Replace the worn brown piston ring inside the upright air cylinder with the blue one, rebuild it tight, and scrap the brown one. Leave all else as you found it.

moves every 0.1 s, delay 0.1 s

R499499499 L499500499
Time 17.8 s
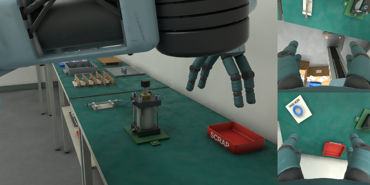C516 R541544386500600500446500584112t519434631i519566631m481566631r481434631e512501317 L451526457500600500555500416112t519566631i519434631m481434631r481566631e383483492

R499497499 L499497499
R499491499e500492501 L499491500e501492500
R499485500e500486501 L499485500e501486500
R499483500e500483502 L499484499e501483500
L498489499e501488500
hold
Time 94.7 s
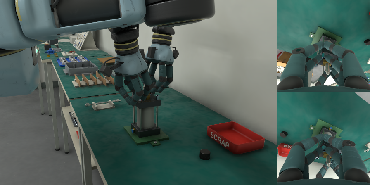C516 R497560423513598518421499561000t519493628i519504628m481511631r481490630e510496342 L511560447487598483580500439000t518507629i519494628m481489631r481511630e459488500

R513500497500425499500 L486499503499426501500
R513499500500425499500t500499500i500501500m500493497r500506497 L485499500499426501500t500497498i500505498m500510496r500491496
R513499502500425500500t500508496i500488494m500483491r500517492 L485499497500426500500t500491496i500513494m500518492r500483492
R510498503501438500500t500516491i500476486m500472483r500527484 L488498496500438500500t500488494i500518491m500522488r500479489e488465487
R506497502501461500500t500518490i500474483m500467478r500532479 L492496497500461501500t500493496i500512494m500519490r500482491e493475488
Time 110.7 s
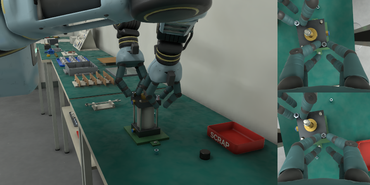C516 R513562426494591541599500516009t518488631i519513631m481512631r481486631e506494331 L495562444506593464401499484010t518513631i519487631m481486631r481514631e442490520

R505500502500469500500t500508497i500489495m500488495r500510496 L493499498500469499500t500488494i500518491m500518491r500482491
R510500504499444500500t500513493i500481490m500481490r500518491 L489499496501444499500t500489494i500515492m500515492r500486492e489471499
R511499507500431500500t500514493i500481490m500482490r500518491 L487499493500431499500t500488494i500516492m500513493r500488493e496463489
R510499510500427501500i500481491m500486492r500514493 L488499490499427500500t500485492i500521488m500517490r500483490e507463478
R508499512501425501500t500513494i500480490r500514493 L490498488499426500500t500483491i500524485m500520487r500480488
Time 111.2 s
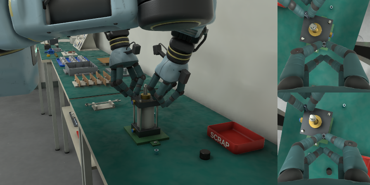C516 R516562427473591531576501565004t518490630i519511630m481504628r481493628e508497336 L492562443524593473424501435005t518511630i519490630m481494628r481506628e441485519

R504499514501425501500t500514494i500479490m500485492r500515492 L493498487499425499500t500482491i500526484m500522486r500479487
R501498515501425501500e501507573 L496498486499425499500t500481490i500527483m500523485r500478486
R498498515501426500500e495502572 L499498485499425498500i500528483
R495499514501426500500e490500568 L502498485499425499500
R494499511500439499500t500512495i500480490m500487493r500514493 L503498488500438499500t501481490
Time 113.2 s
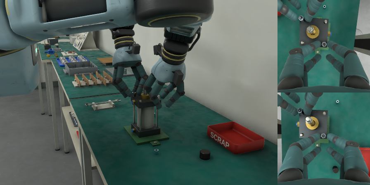C516 R514562427488591539595499530013t519486630i519514631m481514631r481486631e507495333 L494562444511593465405499469011t519514631i519486631m481487631r481513631e441487519

R498499500501503501500t500503500i500496500 L499499500499504499500t500493497i500509496m500509496r500492496
R505500502500469501500t500500501i500499500m500500501r500501500 L493500498500469499500t500487494i500519491m500518491r500482491
R510500504499444500500t500505498i500490496m500491496r500509496 L489499496500444500500t500483491i500525486m500524486r500476486
R511499507500431501500t500512494i500480490m500481490r500520490 L487499493500431500500t500483492e496462488
R509499510501426501500t500518490i500473484m500474484r500526484 L488499490499427500500t500482491i500524486m500520488r500480488e507461476
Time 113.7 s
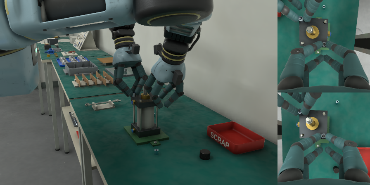C516 R515562427481591536588500547007t519488631i519511630m481508629r481493629e507495333 L493562443518593468412500452004t519511630i519491630m481495628r481506628e441487520

R506499513501425501500i500475485m500479487r500521487 L490499488499426500500t500482491i500525485m500520488r500479488
R503498515501425501500t500515493i500474485m500478487r500521487e508510572 L492499487499425499500
R498498516501425500500t500515493i500473483m500477485r500523485e502506574 L495498486500425499500
R494498516500425500500i500472482m500476484r500524484e495503574 L499498485500425499500
R491498515500425500500i500472483m500476485r500524485e489502568 L502498485500425499500
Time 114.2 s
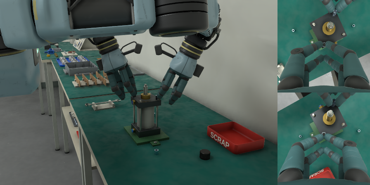C516 R518562431458591501501500600000t518493628i519509629m481505628r481495628e512501358 L491562439536593500499500400004t518511630i519491630m481495628r481505628e448474506

R490498511499438500500t500513494i500473484m500477486r500523486e488501553 L502498488500438499500
R491498505499461500500i500474484r500522486 L501498492500461499500
R493499500500483499500t501507497i500486493m500488494r500512494 Lt500491496i500513494m500511495r500490495
R495499497500496499500t501500500i500501500m500500499r500500499 L499499498500496500500t500501500i500501500m500500499r500500499
R497499494500513499500t501498500i500503500m500502500r500498500 L497499501500513500500t500502500i500498500m500498500r500502500
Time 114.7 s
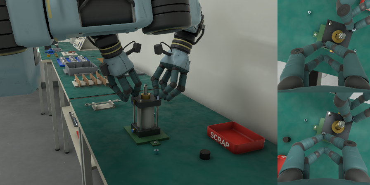C516 R517562435465590475440499580001t518492629i519509630m481506628r481495628e509501377 L492561436530593522560500420005t518511630i519490630m481495628r481506628e458473489

R499499490499536499500t500497500i500504500m500504500r500496500 L495499506500536500500t500504500i500496500m500496500r500504500
R501500487500557499500e510499453 L495499510500557500500
R501500486500570499500e509496439 L496500513500569500500t500503500
R501500485500574500500t500500499 L499500514500573500500i500498500m500495501r500505501
R498500485500575501500 L501500514500574500500t500502501i500497501m500494502r500506502
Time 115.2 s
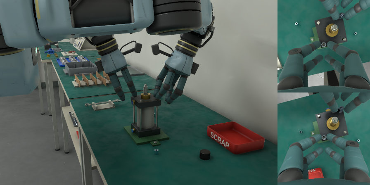C516 R517562431459591499498500600009t518488629i519514630m481510629r481491629e511501364 L491561439537593500501500400013t518515630i519486630m481491628r481510628e452474501

R494499486500575501500 L504499513500574500500m500493502r500506502
R491498487500575500500e487487436 L507499511500574499500t501502501i500497501m500495502r500505502
R488498489501575500500t501494502i500503501m500500502r500499502e484482447 L510499509499574499500t501496500i500504500m500502501r500498501
R486499492501574500500e484478460 L512499507499575499500m500503501r500497501
R486499495502561501500t501495502m500500502e487480474 L510499505499562499500t500495500i500505500m500504500
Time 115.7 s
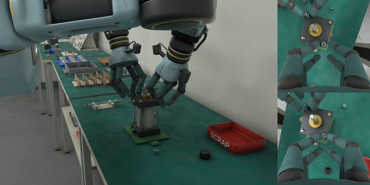C516 R515562427481591536587499549014t518485629i519515630m481511630r481490629e508496337 L493561443518593469413499450015t519515631i519485631m481485631r481515631e441483518

R490498498502537502500t500508498i500486495m500490495r500511495 L506499502498539499500t500496500i500504500m500504500r500496500
R498498500501503502500t500503501i500496501m500499501r500500501 L499500500499504499500t500494497i500509496m500509496r500491496
R505499502500469501500t500503501i500497501m500501501 L493500498500469500500t500488494i500519490m500519490r500481490
R509500504499444500500t500498501i500499500m500501501r500499501 L489499496501444500500t500484492i500524486m500523487r500477487e490468496
R510499507500431500500t500510496i500483492m500484492r500516492 L487499493500431500500t500484492
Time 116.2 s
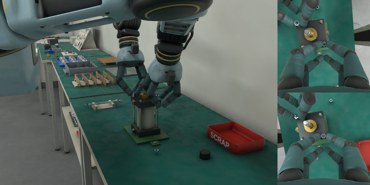C516 R514562427488591540596500529010t519486631i519512631m481509630r481491631e506493331 L494562444511593465405500470005t519511630i519490630m481494628r481506628e442489520

R509499510501426501500t500519490i500471482m500472482r500529482 L488499490500427499500t500482491i500525485m500521487r500479487
R507499512501425501500t500519489i500469480m500472480r500529480 L490499488499426499500t500482490i500526484r500479486
R503499514501425501500t500518491i500470482m500473482r500527482e508510571 L493498486499425499500t500481490i500528483m500523485r500477485e527475455
R500499515501425500500t500516492i500471482m500474483e502506575 L496498485499425499500e532482448
R497499515500425500500e495503574 L499498485499425499500t500481490i500529482m500524485r500476485e534489442
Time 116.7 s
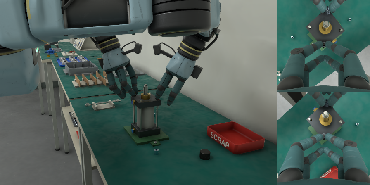C516 R517562430459591509522500597004t519490628i519510630m481505629r481495629e512500352 L491562440536593492478500403004t519510629i519491630m481495628r481505628e446474509

R494499514500425500500e490502569 L502498485500425499500e533496442
R493499511500438500500 L503498488500438499500e525501453
R494499506500462499500 L502498492500461499500
Rt500508497i500484493m500486493r500514493 Lt500490495i500516492m500513493r500487493
R497498499499496499500t500501500i500501500m500499500r500499500 L499499498500496500500t500501500i500501500m500500499r500500499
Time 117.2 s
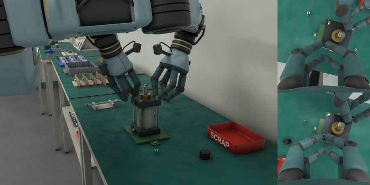C516 R516562435465590476441499581004t519490629i519510630m481505629r481495629e509501376 L492561436530593522558500419004t519510629i519490630m481495628r481505628e457471488

R498499499499500499500t500498500i500503500m500502500r500498500 Lt500502500i500498500m500498500r500502500
Rt500497500i500504500m500504500r500496500 Lt500504500i500497500m500496500r500504500
R499500499500501499500 L499499500
hold
Rt500499500i500502500m500505500r500495500 Li500499499
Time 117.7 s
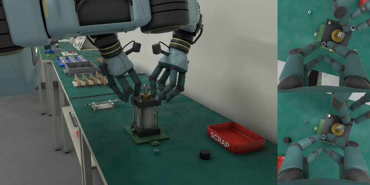C516 R516562434466590475440500580011t518486629i519514630m481509629r481491629e509501377 L492561436530593522559500420012t518514629i519487630m481491628r481509628e457472487

Rt500499501i500503500m500506501r500493501 Lt500501501i500497500m500495501r500504501
R499499499500504500500t500497501m500506501r500493501 L498500500499504500500t500502501m500493502r500506502
R501499495500524499500t500497501m500505501r500495501 L497500504499524500500t500502501i500497501m500493502r500506502
R503499491500547499500 L495500508499547500500t500502501m500495502r500505502
R504499487500564499500t500498501i500501501m500502501e510499445 L495500512500564500500e473502551
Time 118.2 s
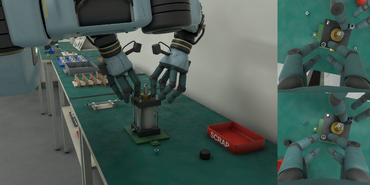C516 R516562434463591480452500588017t518484630i519517630m481516630r481484630e509501375 L492561437533593517548500412017t518517631i519484630m481485630r481515630e457472489

R502499485500572500500t500499501e507496435 L496500513500571500500i500498501m500498501r500502501e467506556
R498499485500574501500e501493430 L499500513500573500500e466512554
R494499485501575501500e495491430 L502499513500574499500i500499500r500501500e468519549
R492499487501574501500 L506499512499574499500
R489498489501574501500t500505500i500494500m500495500r500504501 L509499511499575499500t500495500i500506500m500505500r500495500
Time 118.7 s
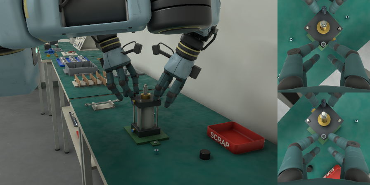C516 R517562429465591520550500586020t518482631i519518631m481518631r481483631e511499350 L491561441531593482450499413019t518518631i519482631m481483631r481517631e444475511

R487498491501574501500 L512500508499575499500i500505500r500495500
R486498494501570501500t500505500i500494500m500495500r500504500e485478467 L512500506499571499500t500495500i500505500m500505500
R488498496502549501500t500501499i500497499m500498499 L508500503499550499500
R494499499501522501500t500507497i500490496m500490496r500510496 L502499501499523499500t500493497i500510496m500509496r500491496
R502499501500485501500t500514494i500480490m500480491r500520491 L496500499500486500500t500487493i500520490m500519490r500481490
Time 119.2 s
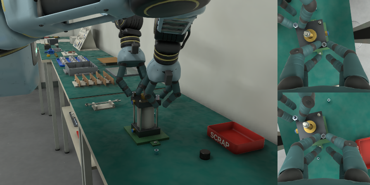C516 R513561426495591542599500512009t518487631i519512631m481512631r481487631e506492331 L495561444504593463401499487009t518513631i519488631m481488631r481513631e443489519

R508500503499455500500t500519490i500472483m500473484r500528484 L490499497501456500500t500485492i500523488m500522488r500478488e490474498
R510499505500436500500t500520490i500471482m500476485r500524485 L487499494500436500500i500523487e491460490
R510499508501428501500t500519491i500473484m500479487r500522487 L487498492500428499500t500483492i500526485m500520488r500480488e499456479
R509499511501426501500t500517491i500474484r500521487 L489498489499426499500t500482491i500528483m500522486r500478486e511461468
R506499513501425501500t500517492i500474485m500480488r500520488 L491499487499426500500e522469458
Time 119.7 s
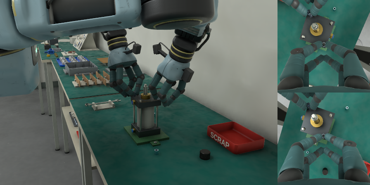C516 R516562428470591528569501572004t518490630i519509630m481505628r481495628e509496339 L492562442526593475431500427004t518510630i519490630m481495628r481505628e441479516

R503499514501425500500t500516493i500475486m500481489 L494499486499425499500e529477450
R500499514501426500500m500482489r500519489 L497498485499425499500e532486444
R496499514500426500500i500476486r500518489 L500498485500425499500e532493442
R494499513500430500500t500515493i500477487m500483490r500517490 L502498486500429499500e529500446
R494499508500450500500t500513494i500478488m500484491r500516491 L502498490500450499500i500527483m500521487r500479487e519502462
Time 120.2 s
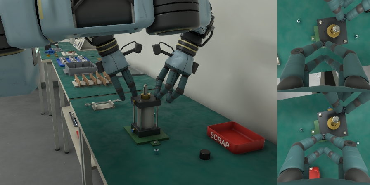C516 R517562433460591487469500595004t518490630i519510630m481505628r481495628e511501367 L491561438535593511531500405004t518510630i519490630m481495628r481505627e452470496

R496499504t500510496i500483492m500488494r500512494 L500499494t500487494i500521489m500516491r500484491
Rt500503499i500494498m500496498r500504498 Lt500496498i500508497m500506497r500494497
R499499498500503499500t500499500i500501500m500501500r500499500 L498499499500503499500t500501500i500499500m500499500r500501500
R501499494500525499500t500497500i500503500m500503500r500497500 L496499504500525500500t500503500i500497500m500497500r500503500
R503499490500548499500t500496500i500505500m500505500r500496500e509501463 L495499508500548500500t500504500i500496500m500496500r500504500
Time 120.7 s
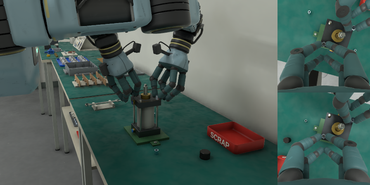C516 R516561434466591475442500582007t518488631i519512631m481507629r481493629e509501377 L492561436530593521558500418007t518512630i519488631m481493628r481507628e457470486

R503500487500565500500e510499446 L495499512499565500500
R501499486500572500500e507496436 L497499513499571500500m500496500r500503500
R498499485500574501500t500498500i500502500m500504501r500495501e501493429 L500500514499573500500t500502501i500498500m500495502r500505502
R495499485501574501500i500502500m500505502r500494502e495490429 L502500513500574499500t500502501i500497500m500494502r500506502
R492498486501575501500m500505502r500494502e490489434 L506499512500574499500t500502501m500494502r500506502
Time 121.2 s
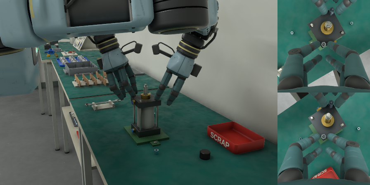C516 R517562430461591512530501595016t518484631i519516631m481512629r481488629e512500356 L491561440534593488470499405015t518516630i519485631m481488629r481512629e447472506

R489498488501575501500t500504501i500495500m500499502r500502502e486487442 L509499511500575499500t500496501i500504501m500501502r500499502
R487498491501575501500t500504501i500495500r500503501e484483453 L512499509499575499500i500504500m500502501r500498501
R486499494501570501500t500504500i500495500m500496500r500505500e485479467 L512500506499571499500t500495500i500504500m500503501r500497501
R488498497502549501500t500503499i500496499m500496499r500504499 L508499503498550499500t500496499i500504500m500504500r500496500
R494498499501522501500t500509496i500487494m500487494r500513494 L502499501499523499500t500494497i500508497m500507497r500493497
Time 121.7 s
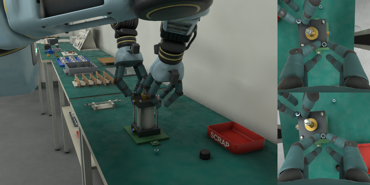C516 R514562427491591540598500521009t518487631i519512631m481512631r481488631e506493332 L495561444508593464403499477010t518513632i519487631m481487631r481513631e442485518

R502499501500485501500t500515493i500479489m500479489r500521489 L496500499500486499500t500488494i500517492m500517492r500484492
R508499503499455500500i500478488r500520489 L490500497501456500500t500486493i500520489m500518490r500482490
R510499505500436500500t500515493m500483491 L487499494500436500500i500520489m500515491r500485491
R510499508501428501500i500479489r500518490e516518546 L487499492500428500500t500485492i500523487m500517490r500483490
R509499511501426501500 L489499489499426500500t501484492i500524486m500518489r500482489
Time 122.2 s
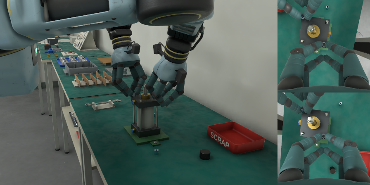C516 R515562427477591533583501556004t518490630i519510630m481506628r481495628e508495335 L493561443521593470417500444004t518510630i519490630m481495628r481506628e441482518

R506499513501425501500 L491499487499425500500t501483491i500525485m500519488r500481488
R503499514501425501500 L494498486499425499500i500526485m500520488r500480488
R500499514501425501500t500514494r500516491e499507572 L497498485499425499500t500483491i500527484m500520487e531484443
R496499514501426500500e492503569 L501498485500425499500e531491440
R494498513501430500500t500513494i500480489m500484491e489501562 L502499486500429499500
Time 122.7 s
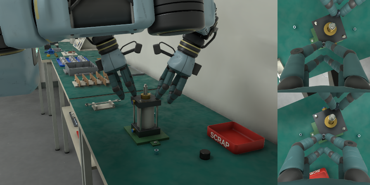C516 R517562432458591495490500599004t518490630i519510630m481506628r481495628e512501361 L491561439536593504510500400004t519510630i519490630m481495628r481505627e449469500

R494498509500450499500i500480490m500485492r500515492e490499541 L502499490500450499500
R496499504t500509496i500485493m500489494r500511494 Lt500487494i500521489m500516491r500484491
R498499501500492499500t500503499i500495498m500496498r500504498 Lt500496498i500508497m500506497r500494497
R499499498500503499500t500499500i500501500m500501500r500499500 L498498500500503499500t500501500i500499500m500499500r500501500
R501499494500525499500t500497500i500503500m500503500r500497500 L496499504500525499500t500503500i500497500m500497500r500503500
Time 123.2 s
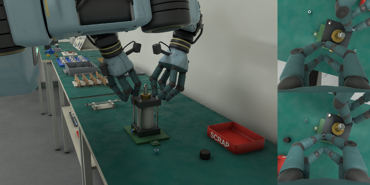C516 R516561435466591475440500580006t518489630i519511630m481506629r481494629e509500377 L492561436530593522560500420005t518511630i519489630m481494628r481506628e456468485

R503499490500547499500t500496500i500505500m500505500r500495500 L495499508500547500500t500504500i500496500m500496500r500504500
R503499487500565500500e510500446 L495500512500564500500
R501500486500572500500e507497436 L497500514500571500500m500497500
R498499485500574501500t500498500i500502500m500504501r500495501e501493429 L500500514499574500500t500502501i500498500m500495502r500505502
R495499485501574501500m500505502r500494502e495490429 L502499513499574500500t500502501i500498500m500494502r500506502
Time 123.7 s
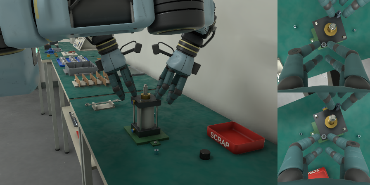C516 R517562431459591503509501600015t518485631i519516631m481511629r481489629e512500361 L491561440537593496491500400014t519515630i519485630m481490628r481510628e449469499

R492499486501575501500t500498501m500505502 L506499512500574500500t500502501i500498501m500494503r500506503
R489499488501575501500t500504501i500496501m500499502r500502502 L509499510500574499500t500496501i500504501m500501502r500500502
R487498491501574501500r500503501 L511499508500575499500i500504500m500502501
R486498494501570501500t500505500i500496500m500496500r500504500e485478468 L512499506499571499500t500495500i500505500m500504500r500496500
R488498497502549501500m500498499 L508499504498551500500t500498500i500502500m500501500r500498500
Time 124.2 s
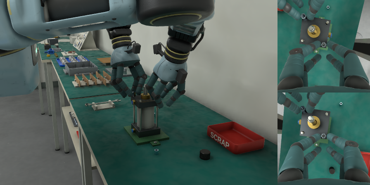C516 R515562427484591537592500539011t518487632i519514631m481513631r481487631e508495335 L494561443514593467409500459011t518513632i519486631m481487631r481514631e441481517

R494498499501522501500t500506498i500492497m500492497r500509497 L503500501498523500500t500494497i500508497m500508497r500493497
R502499501500485501500t500511495i500485493m500485493r500516493 L496500499500486499500t500489495i500516493m500516493r500485493
R508500503499455500500t500514493i500480490m500481491r500519490 L490500497501455499500t500486493i500521489m500520490r500480490
R511499505500436500500t500512494i500483492m500486493r500514493 L487499494501436499500t500486493e491457487
R511499508501428501500m500488494r500512494 L487499491499429500500t500486493i500520489m500515491e499452474
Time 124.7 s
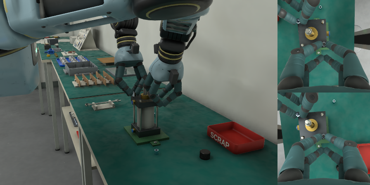C516 R514561427484591537592500538004t518490630i519510630m481506628r481495629e506493332 L494561444514593467408500461004t518511630i519490630m481495628r481506628e442485518

R509499511501426501500m500488494 L489499489499427500500t500486494i500521489m500515492r500485492
R506499513501425501500i500483492m500487494r500513493e511513568 L491499487499426500500i500522488m500516491
R503499514501425501500t500512495e505509573 L494499486499425499500t500486494r500484492
R500499514501425500500e499507573 L497499485499424499500
R496499514501426500500e493504570 L500499485500424499500
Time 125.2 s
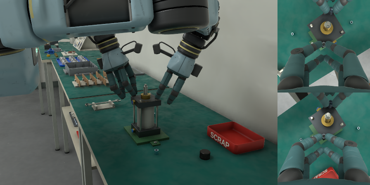C516 R517561431458591504511501599004t518490630i519511630m481506629r481495629e512499355 L491561440536593496488500401004t518510630i519490630m481495628r481506628e446468503

R494498513500430500500e488501561 L502499486500429499500i500521489m500515492r500485492
R494499509500450500500t500510496m500488494r500512494 L502499490500450499500
Rt500508497i500487495m500491496r500509496 Lt500490496i500515493m500511495r500489495
R498499501500492499500t500503499i500496499m500497499r500503499 Lt500497499i500505498m500504498r500496498
Rt500499500i500502500m500501500r500499500 L498499499500499500500t500501500i500499500m500499500r500501500
